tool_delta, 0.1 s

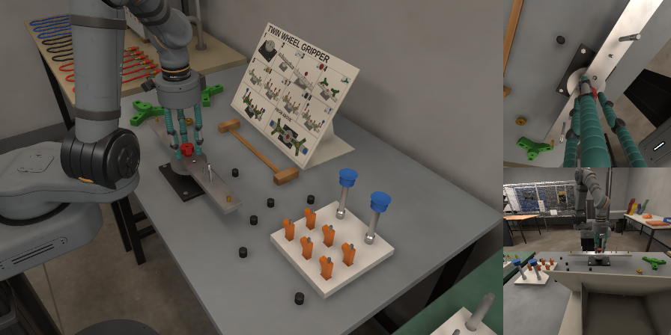R -168 575 797, 1 100 -2, 30 -2 -95, 45. Base. Camera 1523, 0 63 78, 100 0 0

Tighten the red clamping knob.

R500500500501500446500
